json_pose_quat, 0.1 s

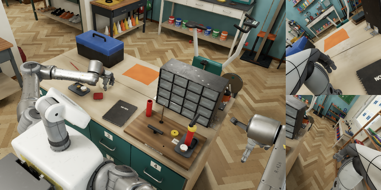R 463 -579 363, 0 0 -100, 93 -36 -1, 104, tips 9 -10 133, 25 112 135, 7 113 135, -11 113 131. L 655 300 148, 0 0 -100, -98 -19 0, 53, tips 13 -16 134, 26 -86 136, 7 -86 135, -11 -43 71. Base. Camera -200 -466 1026, 67 39 -64, 54 -84 6
{"right": {"position": [0.463, -0.579, 0.363], "rotation": [0.003, -0.824, -0.566, 0.001], "gripper": 0.104, "thumb": [0.009, -0.010, 0.133], "index": [0.025, 0.112, 0.135], "middle": [0.007, 0.113, 0.135], "ring": [-0.011, 0.113, 0.131]}, "left": {"position": [0.655, 0.300, 0.148], "rotation": [0.000, 0.772, -0.635, 0.001], "gripper": 0.053, "thumb": [0.013, -0.016, 0.134], "index": [0.026, -0.086, 0.136], "middle": [0.007, -0.086, 0.135], "ring": [-0.011, -0.043, 0.071]}, "base": [0.000, 0.000, 0.000]}

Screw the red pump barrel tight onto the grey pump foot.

{"right": {"rotation": [0.003, -0.824, -0.566, 0.000]}, "left": {"position": [0.661, 0.248, 0.156], "rotation": [0.000, 0.794, -0.608, 0.000], "ring": [-0.011, -0.044, 0.071]}}
